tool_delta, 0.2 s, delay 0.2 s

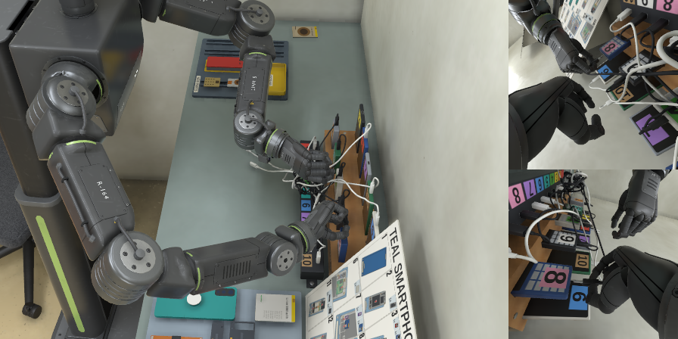R 200 961 799, 91 41 9, 6 -35 93, 0, tips 11 30 91, 16 45 92, 6 38 52, -8 36 46, -19 35 42. L 175 914 921, 98 14 13, -13 0 99, 6, tips 14 -26 90, 15 -53 92, 5 -37 62, -9 -34 55, -18 -32 50. Base. Camera 1109, 0 71 71, 100 0 0

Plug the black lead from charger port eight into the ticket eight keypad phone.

R504498502500501500500t505511495i502490494m500500501r500500500l501500500 L500500500500500500501t500500500i500500499m500500500r500500499l501500499 B500500500
